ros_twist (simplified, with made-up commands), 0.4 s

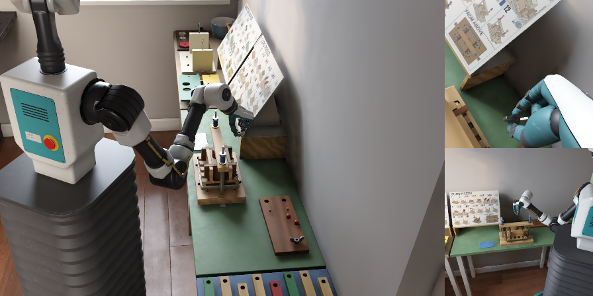R 514 -333 229, 2 -1 -100, 84 -54 2, 3, tips 15 34 124, 16 59 126, 7 45 63, -10 42 56, -22 41 51. Base. Camera -898 -841 1195, 76 31 -57, 40 -92 3

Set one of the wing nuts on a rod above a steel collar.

twist: {linear: {x: 0.110, y: 0.177, z: 0.080}, angular: {x: -0.01, y: -0.01, z: -1.03}}
gripper: {position: 0.000}
thumb: {thumb_x: 0.006, thumb_y: -0.002, thumb_z: 0.002}
index: {index_x: 0.000, index_y: 0.000, index_z: 0.000}
middle: {middle_x: 0.000, middle_y: 0.000, middle_z: 0.000}
ring: {ring_x: 0.001, ring_y: 0.004, ring_z: -0.004}
little: {little_x: 0.000, little_y: 0.000, little_z: 0.000}
cmd_vel: {linear: {x: 0.000, y: 0.000}, angular: {z: 0.000}}
